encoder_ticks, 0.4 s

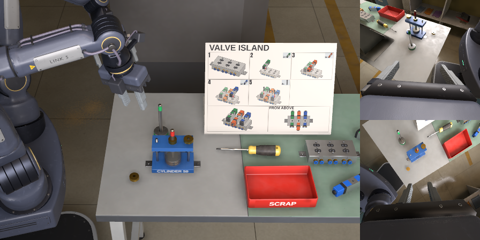R joints 73 -15 74 85 -2 87 132, 390 -218 1171, 21 6 -97, 74 -66 12, 40. L joints 22 11 1 109 33 65 59, 410 210 978, 16 -74 -65, -98 -16 -6, 110. Torso joints 452. Base. Camera 245 -1216 2037, 19 71 -68, 97 -26 0
2876,1872,2893,3019,2028,3036,3546,40,2297,2177,2057,3288,2425,2788,2720,110,452,0,0,2048

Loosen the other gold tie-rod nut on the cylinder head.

2744,2072,2911,3077,1830,3042,3671,40,2296,2176,2057,3289,2425,2786,2720,110,452,0,0,2048
